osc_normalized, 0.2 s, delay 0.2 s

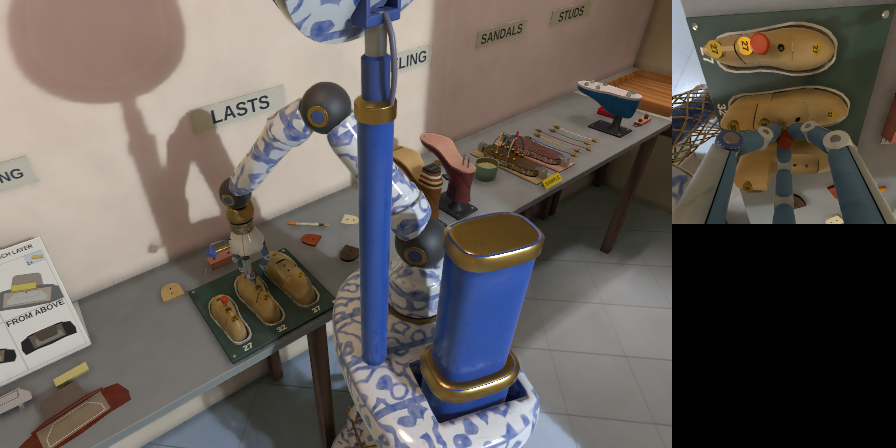R 309 352 113, -3 -1 -100, 97 -24 -2, 11, tips 0 -12 145, 12 7 146, -12 7 145. Base. Camera -612 361 922, 78 -21 -59, -29 -96 -5

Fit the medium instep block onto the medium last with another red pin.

[-0.003, 0.002, -0.021, 0.000, 0.000, 0.000, 0.78, 0.000, 0.000, 0.000, 0.000, 0.000, 0.000, 0.000, 0.000, 0.000, 0.000, 0.000, 0.000]
